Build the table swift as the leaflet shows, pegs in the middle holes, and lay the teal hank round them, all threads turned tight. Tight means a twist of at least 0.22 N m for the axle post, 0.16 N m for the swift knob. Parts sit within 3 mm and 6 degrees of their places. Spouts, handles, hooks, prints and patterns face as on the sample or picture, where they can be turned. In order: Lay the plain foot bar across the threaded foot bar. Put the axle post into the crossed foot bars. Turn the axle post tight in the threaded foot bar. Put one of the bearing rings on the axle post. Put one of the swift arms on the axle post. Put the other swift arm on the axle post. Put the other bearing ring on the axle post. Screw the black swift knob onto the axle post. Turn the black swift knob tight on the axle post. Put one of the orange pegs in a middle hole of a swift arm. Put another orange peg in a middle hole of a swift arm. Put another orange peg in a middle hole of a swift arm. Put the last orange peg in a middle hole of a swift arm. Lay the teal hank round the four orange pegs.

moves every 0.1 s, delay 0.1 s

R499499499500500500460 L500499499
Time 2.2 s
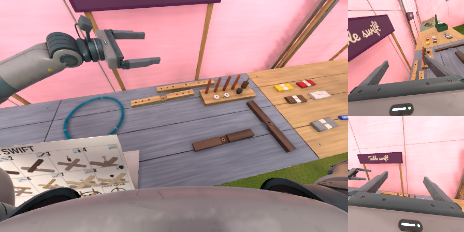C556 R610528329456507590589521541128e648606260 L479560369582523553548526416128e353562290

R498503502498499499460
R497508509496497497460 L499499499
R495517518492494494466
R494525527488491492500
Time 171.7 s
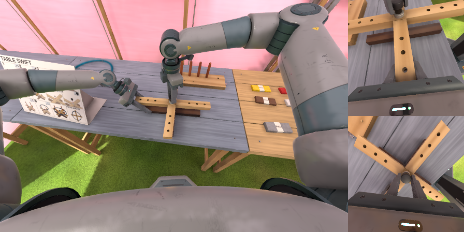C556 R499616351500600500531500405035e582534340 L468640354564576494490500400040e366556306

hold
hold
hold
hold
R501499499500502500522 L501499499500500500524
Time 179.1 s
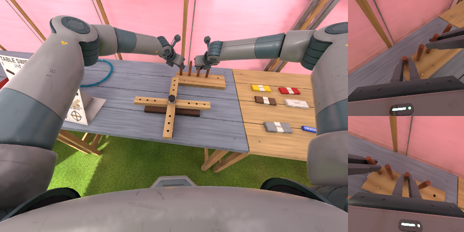C556 R542623426491576565599500513016e609541330 L515623430541575553579500439016e432540337

R497465496500497500500e503479496 L498465496
R494458491500493500500e506476494 L496459492
R488454481500486500500e513473489 L489459480
R481452471500481500500e518473485 L481461468
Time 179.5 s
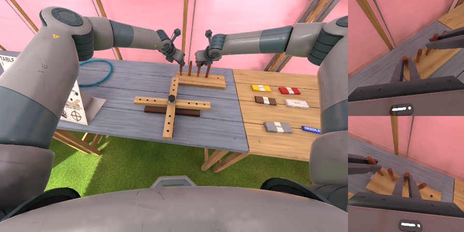C556 R541612425489575565598500517016e612533328 L514613429541574553579500439016e429532335

R476452463500477500500e519472483 L473465456
R473454457500476500500 L468468448e457454480
R472457453500475500500 L466471444e454457476
R471461450499475500500 L466473443e455463475
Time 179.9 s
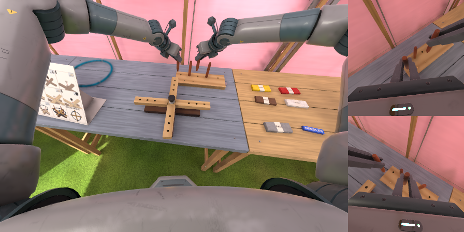C556 R535599416476575561593500538016e617526323 L507602418541574553579500439016e419520331

R470466448499474500500 L468475445e456471475
R468471445499474500500 L471479449e459478476
R467477442500474500500 L476491458e467489482
R466482440500475500500 L481503468e475500489
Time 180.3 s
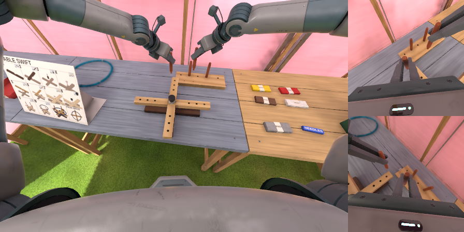C556 R525587398458576550576500565016e624519317 L496593400541574553579500439016e401508321

R467489439500475500500 L488513480e485509497
R467494438499475500500 L494517490e492513502
R467499438499474500500 L498513496e498511504
R467501437499474501500 Le502507504
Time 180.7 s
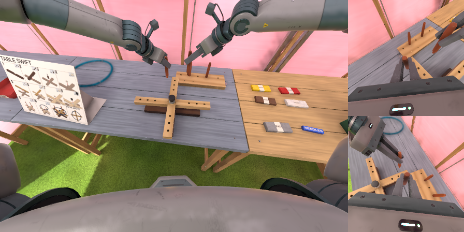C556 R515583378446576537556499583016e626518315 L492597394541574553579500439016e397510321

R467504437499474501500
R468505436500475501500
R468508437500475500500
R469511437500475500500
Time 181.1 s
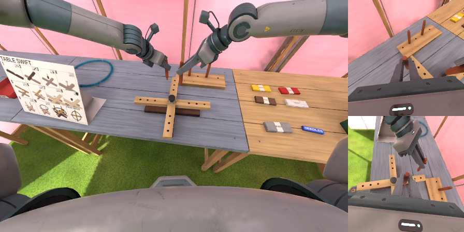C556 R504584358437575520530500595016e625521317 L492598393541574553579500439016e397511321

R469514438499475500500e484513516
R471518440499475500500e482514517
R476521449499477500500
R482525460500481500500
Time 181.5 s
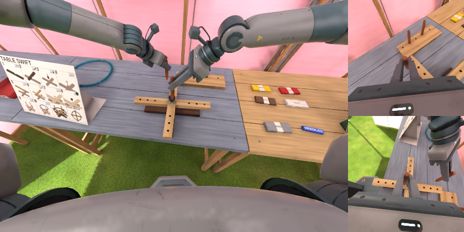C556 R495589339435576502503500600016e620525322 L493598393541574553579500439016e397511321

R489525475500487500500
R494522485500492500500
R497515493
hold
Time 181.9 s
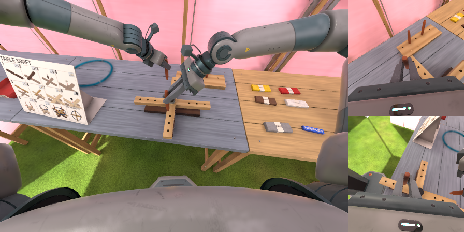C556 R491596331435576492489500599016e618529324 L493598393541574553579500439016e398511321

hold
R500500499
hold
hold
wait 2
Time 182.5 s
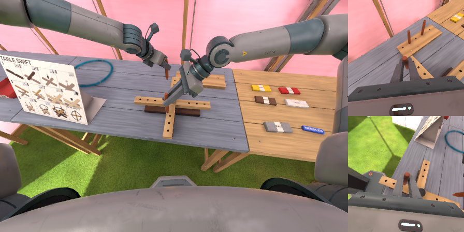C556 R491598331435576492487500599016e617531325 L493598393541574553579500439016e398511321

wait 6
L500500499
hold
hold
hold
R501499492 L506499494
R502500485 L512499490
R503500478 L517499486
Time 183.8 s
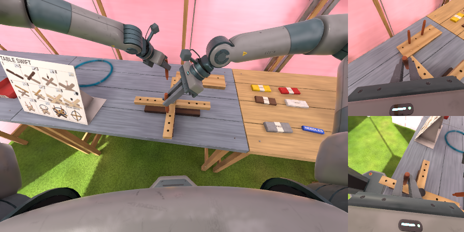C556 R491598330435576492487500599016e618530324 L493598393541574553579500439016e398511321

R503500475 L519499484e511502506
R503501475 L519500484e511502506
R503501478 L517501485e511503506
R502502482 L514502488e509505506
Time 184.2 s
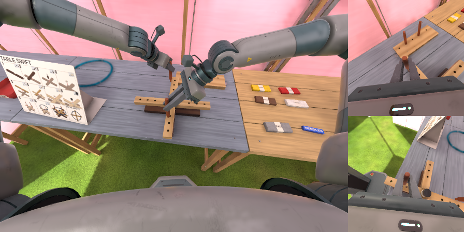C556 R492599323435576492488500599016e619529324 L499599388541574553579500439016e401512323

R501502486 L511502491e507504505
R501503490 L507502494e505504504
R500504494 L503502496e503504503
R500505496 L501504497e501504502
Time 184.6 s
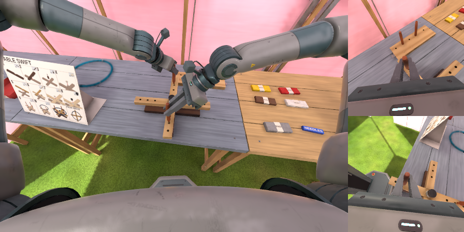C556 R493600319435576492487500599016e619529323 L503600386541574553579500439016e403513324

R499506498 L500506498e501507503
R499509498 L500509499e500508503
R500511499 L500510499e501511504
R500510499 L500510499e501510504
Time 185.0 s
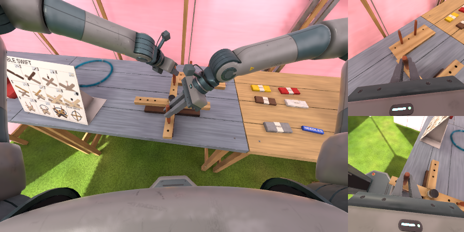C556 R493602318435576492487500599016e619531324 L503602386541574553579500439016e403515325

R500508499 L500508499e500508503
R500506499 L499506499e500505502
L499505499500500500500
hold
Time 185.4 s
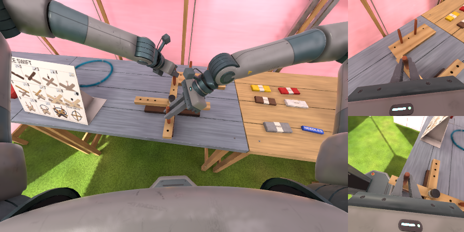C556 R493604319435575492487500599016e619533325 L503604386541574553579500439016e403517326

hold
hold
R500505499 L499505499
R500508499 L499509499
R500511499 L499512499
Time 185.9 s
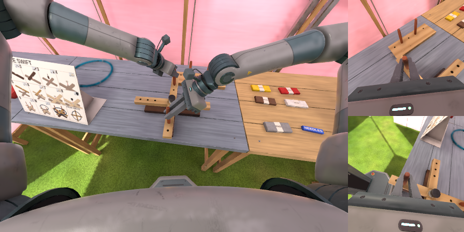C556 R493605319435575492487500599016e619533325 L503604386541574553579500439016e403517326

R500512499 L500513499
hold
R500507499
L499507500
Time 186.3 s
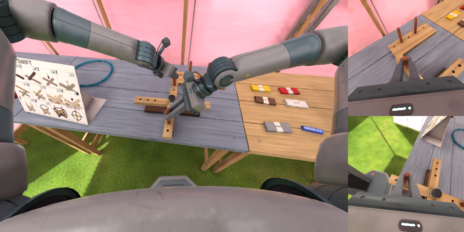C556 R493607319434575492487499599016e619535325 L503606386541574554579500439016e403520327

hold
hold
R500504499 L499505500
R500501499e498496501 L499502500
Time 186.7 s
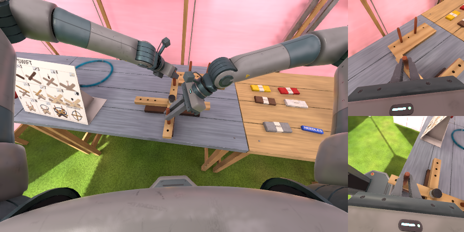C556 R493607319434575492487500599016e619535325 L503606386541574553579500438016e403519327

R500499499e497494501 L499500500
R500497499 L499497499
hold
R500497498
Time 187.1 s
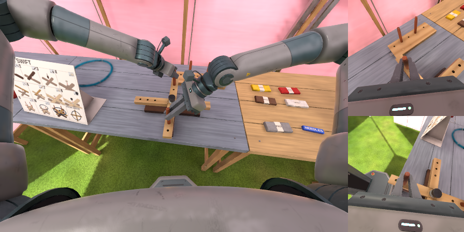C556 R493606318435575491487500599016e618533324 L503606386541574553579500439016e403518326

hold
hold
L500498499
hold
R500500499 L500499499
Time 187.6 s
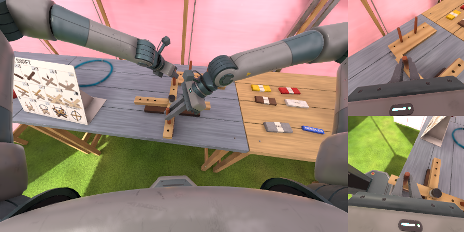C556 R493606318435576492487500599016e618532324 L503606385541574553579500439016e403518326

R500503499 L500502499
R500504499 L500503499
Le502503502
L499503499
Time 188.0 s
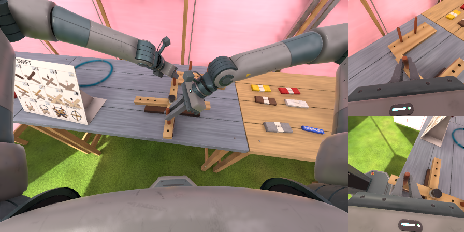C556 R493606318435575492487500599016e618533325 L503606386541574553579500439016e403519326

hold
hold
hold
R500503499500500500522 L499502499500500500521
hold
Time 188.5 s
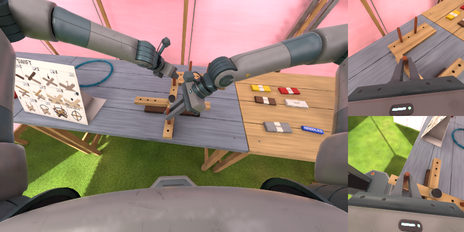C556 R493607319435575492487500599021e618534325 L503606386541574553579500439016e403519326

R499501499
hold
hold
hold
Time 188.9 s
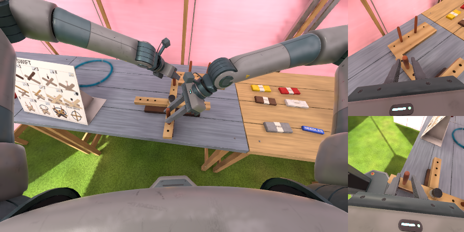C556 R493607318435575492487500599038e618534325 L503607385541574553579500438037e403519326

hold
hold
L500500499
L500500499
hold
R500500499
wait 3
R508493499 L495493492
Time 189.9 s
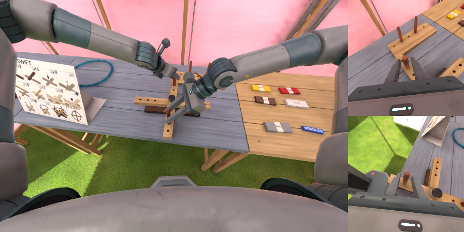C556 R493608318435575492487500599038e619534325 L503607386541574553579500439037e403519326

R517486501 L489487486
R526479503500502500500 L484479479e483483487
R531477506500504500500 L483473477
R534480516500510500500 L488466484
